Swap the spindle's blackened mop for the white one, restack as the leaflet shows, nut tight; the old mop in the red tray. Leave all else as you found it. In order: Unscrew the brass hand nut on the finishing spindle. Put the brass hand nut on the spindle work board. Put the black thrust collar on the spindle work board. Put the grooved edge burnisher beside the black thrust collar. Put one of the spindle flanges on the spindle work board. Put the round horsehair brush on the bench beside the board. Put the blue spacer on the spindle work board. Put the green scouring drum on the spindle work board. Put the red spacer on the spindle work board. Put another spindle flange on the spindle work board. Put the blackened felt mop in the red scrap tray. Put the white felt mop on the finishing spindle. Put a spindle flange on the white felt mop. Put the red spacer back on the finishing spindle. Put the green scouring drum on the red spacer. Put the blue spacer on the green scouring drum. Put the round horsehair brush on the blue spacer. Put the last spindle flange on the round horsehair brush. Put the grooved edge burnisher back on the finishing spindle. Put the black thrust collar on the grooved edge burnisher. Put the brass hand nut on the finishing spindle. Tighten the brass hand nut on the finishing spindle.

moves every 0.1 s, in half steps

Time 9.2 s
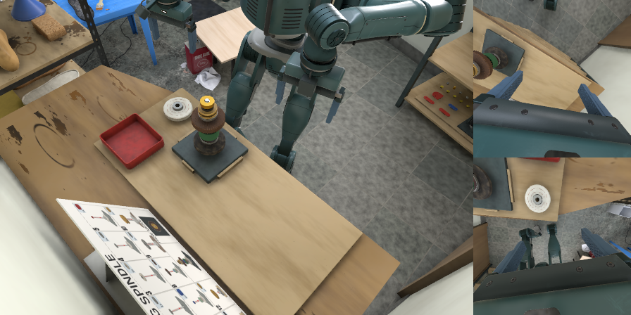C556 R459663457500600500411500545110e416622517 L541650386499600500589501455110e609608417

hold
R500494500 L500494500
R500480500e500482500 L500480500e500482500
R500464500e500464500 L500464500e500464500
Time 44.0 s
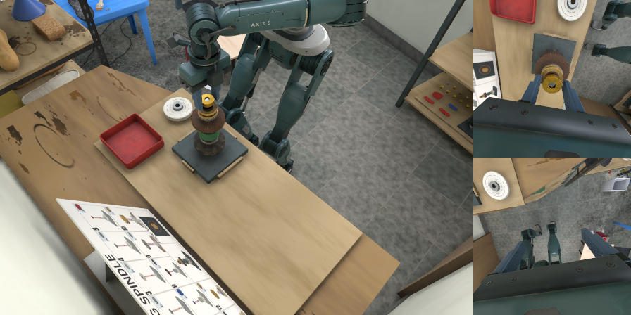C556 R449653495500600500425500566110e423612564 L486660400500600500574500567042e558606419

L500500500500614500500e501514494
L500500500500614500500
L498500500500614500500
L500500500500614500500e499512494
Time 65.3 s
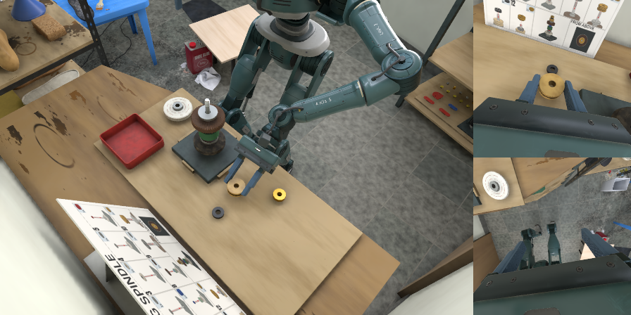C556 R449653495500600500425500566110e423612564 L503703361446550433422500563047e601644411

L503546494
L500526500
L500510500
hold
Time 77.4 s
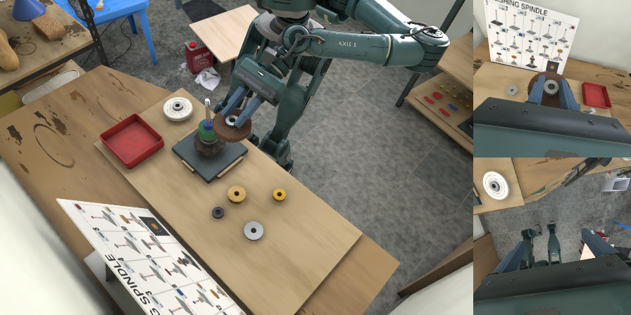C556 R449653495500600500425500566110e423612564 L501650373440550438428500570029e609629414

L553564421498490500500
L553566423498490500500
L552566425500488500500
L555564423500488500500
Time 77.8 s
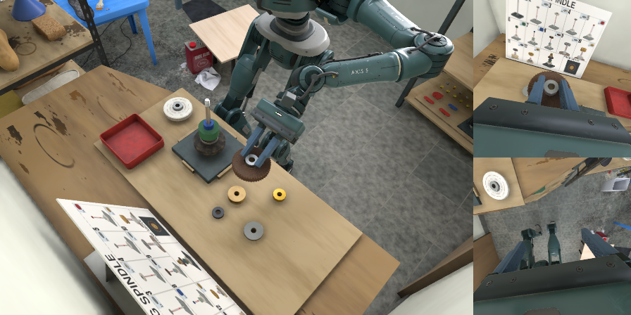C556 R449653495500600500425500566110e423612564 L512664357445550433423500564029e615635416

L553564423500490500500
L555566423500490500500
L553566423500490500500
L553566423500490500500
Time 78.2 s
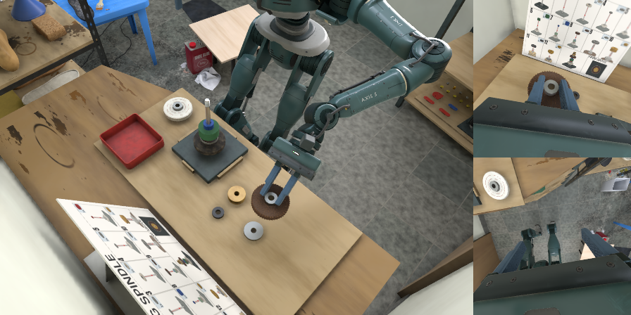C556 R449653495500600500425500566110e423612564 L522676342449550430419500559029e616639416

L552564425500490500500
L552564425500488498500
L548566429500490498500
L536568448498492500500
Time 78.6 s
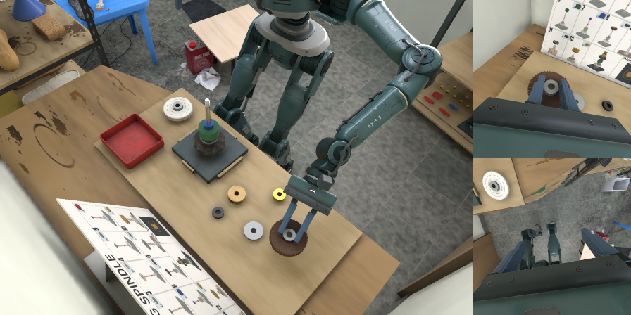C556 R449653495500600500425500566110e423612564 L535692324455551426414500552029e612643414

L524562468
L509544487500498500500
L502526496
L498512500
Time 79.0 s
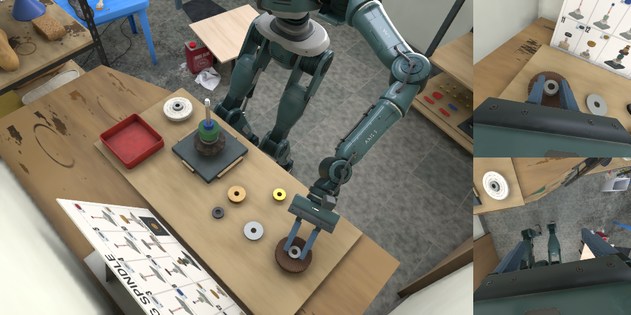C556 R449653495500600500425500566110e423612564 L538703319457550425413500550029e609648413

hold
hold
L500502500500500500500
hold
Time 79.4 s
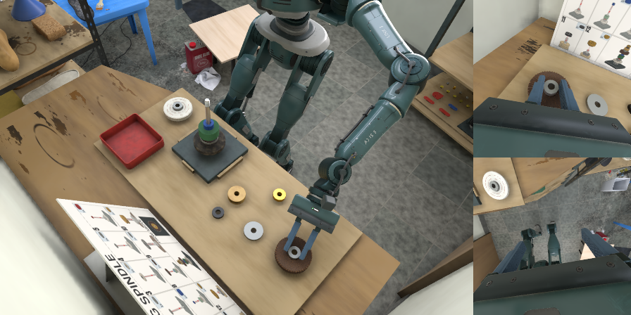C556 R449653495500600500425500566110e423612564 L538703319457550425413500550029e609648413

hold
hold
hold
L500500500
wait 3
L500500500500500500510
L500500500500500500506
hold
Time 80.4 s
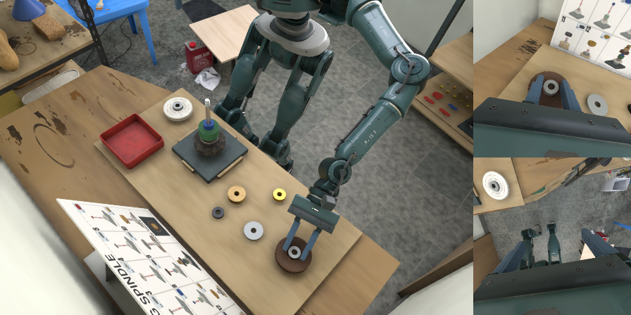C556 R449653495500600500425500566110e423612564 L538703319457550425413500550034e609648413

hold
L500492504500500500515
L500476514
L497462532500502500500
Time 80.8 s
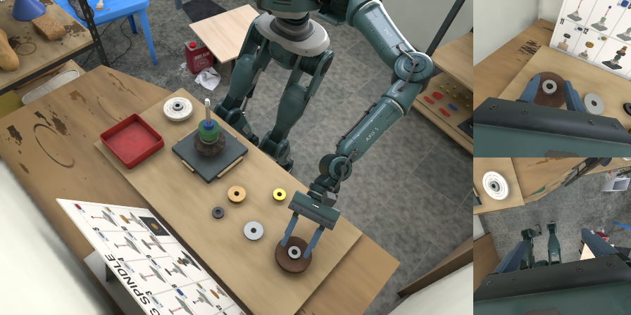C556 R449653495500600500425500566110e423612564 L538699322457550425413500550050e610647414

L482458558502506500500
L469462579502508500500
L460468592500510500500
L455470596500510500500
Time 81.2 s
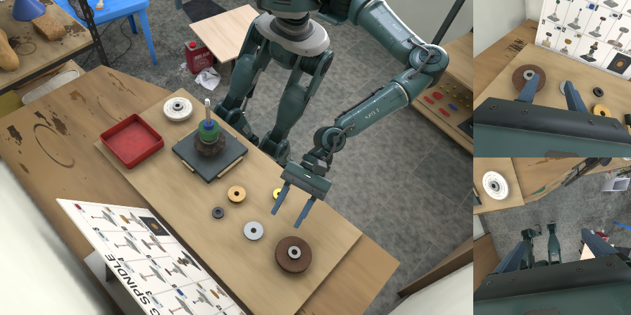C556 R449653495500600500425500566110e423612564 L531692339452550428417500555050e618644417

L455472596500510500500
L455472596500510500500
L455474598500508500500
L455472598500510500500
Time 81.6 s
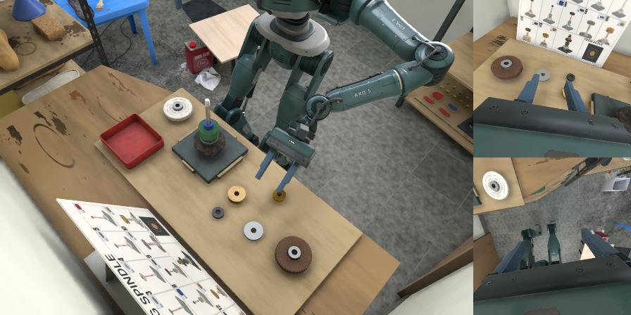C556 R449653495500600500425500566110e423612564 L522686359448550431420500560050e621643419

L455472598500510500500
L455472596500510502500
L453472595502510502500
L451476595502510500500e472490483
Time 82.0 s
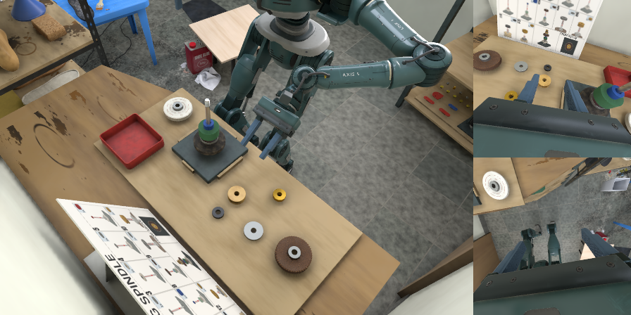C556 R449653495500600500425500566110e423612564 L512680380443550435425500566050e619643418

L445478595500510500500e454494479
L438486590500510500500e441498473
L431494583502510500500
L429500565500508500500
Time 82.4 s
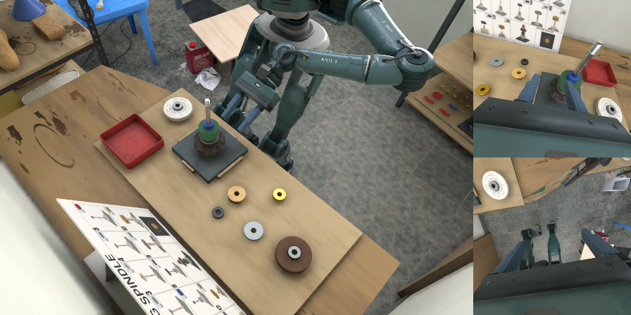C556 R449653495500600500425500566110e423612564 L499677398438550439430500571050e607643412

L428506534500506500500
L435512505
L445514486
L462512482
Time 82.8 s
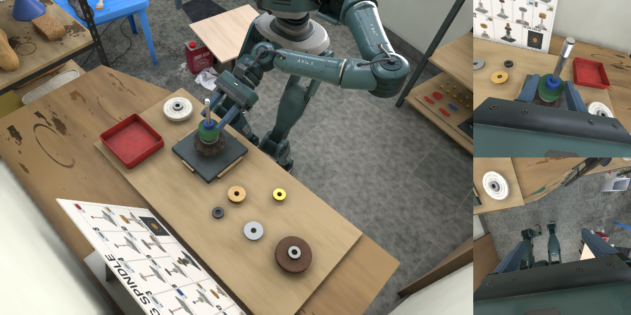C556 R449653495500600500425500566110e423612564 L487679399437550440431500572050e593644409

L481506488
hold
hold
L500500500500502500469
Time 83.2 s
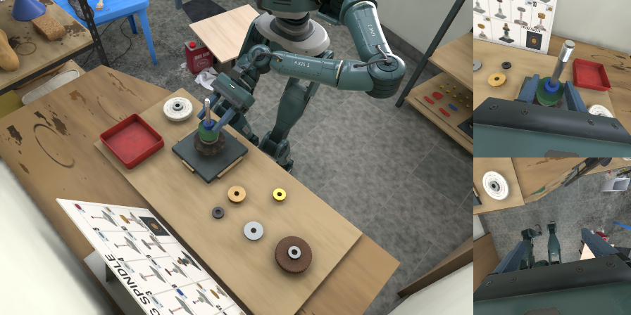C556 R449653495500600500425500566110e423612564 L484680398437550440431500573050e591645409

hold
hold
hold
hold
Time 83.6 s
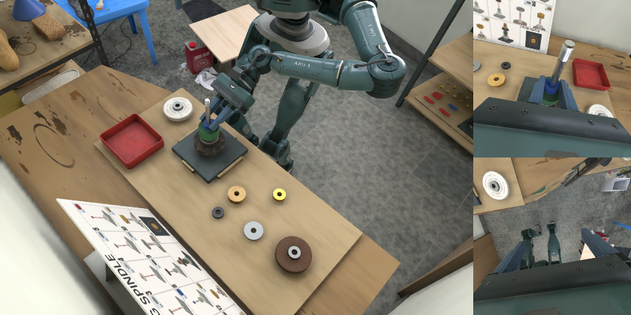C556 R449653495500600500425500566110e423612564 L484680398437550441432500573027e591645409

hold
hold
L500478500
L500450500
L500420500
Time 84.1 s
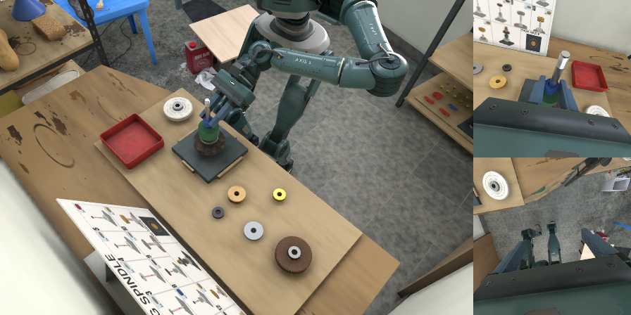C556 R449653495500600500425500566110e423612564 L484675398437550441432500573027e591643409

L500398500
L500392500500498500500
L500396498
L510424485
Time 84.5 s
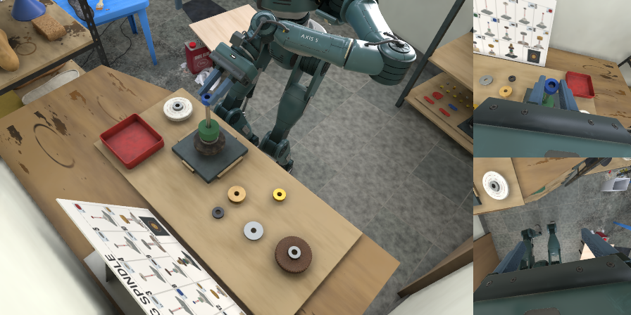C556 R449653495500600500425500566110e423612564 L484653398437550440431500572027e591633409

L524456468
L540500448
L549534435500496500500
L554562429500494500500
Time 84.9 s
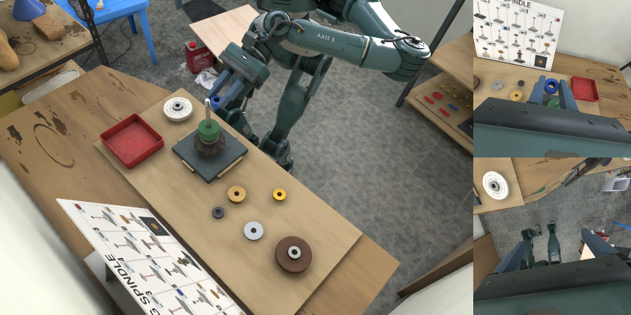C556 R449653495500600500425500566110e423612564 L492651388438550440430500572027e600634410

L552576433498492500500e551524514
L549584437498490500500
L549584439500490500500
L549586439502490500500
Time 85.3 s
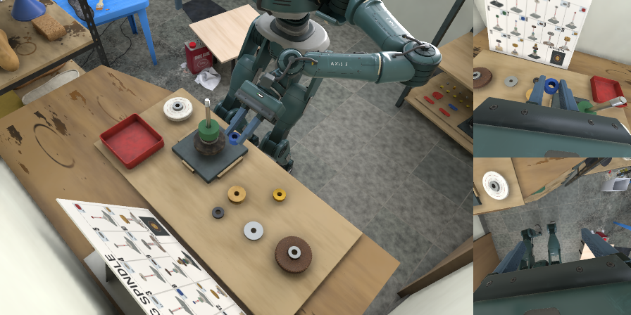C556 R449653495500600500425500566110e423613564 L501666376441550436426500568027e610640413

L551586437500490500500
L549584437500490500500
L549584439500490500500
L549586439500490500500
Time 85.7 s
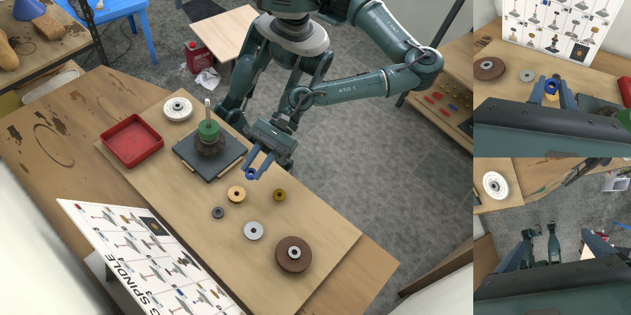C556 R449653495500600500425500566110e423612564 L513686361447550432421500561027e615645415

L549586439500490500500
L539582452500492500500
L526578469
L514558483
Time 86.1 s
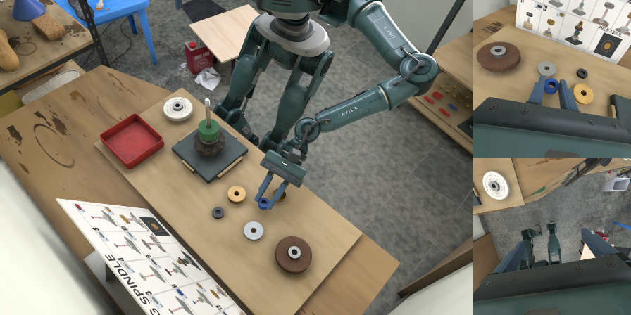C556 R449653495500600500425500566110e423612564 L521704351450550429418499557027e615651416

L505536494
L500518500
hold
L500502500500498498500
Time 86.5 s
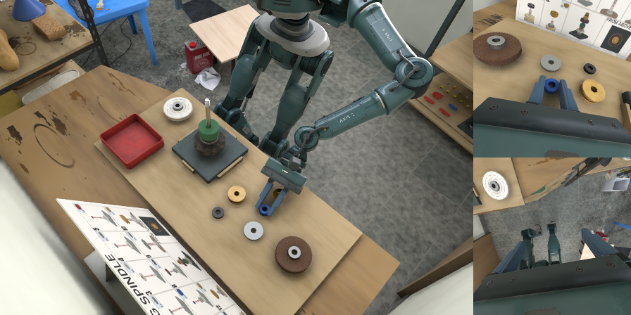C556 R449653495500600500425500566110e423612564 L522709350450550429418499557027e614653416

hold
hold
L500502500500502500510
L500502500500502500506
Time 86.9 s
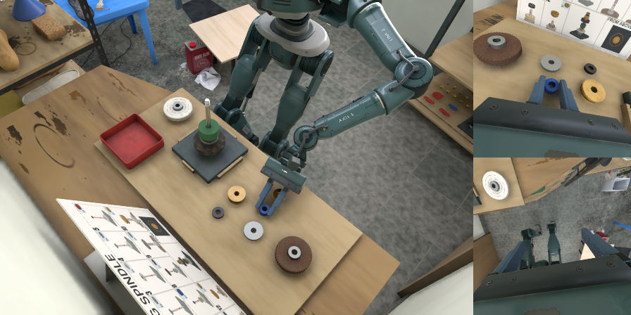C556 R449653495500600500425500566110e423612564 L522709350451550429418500557027e613653416

hold
hold
L500498500500498500517
L501482506
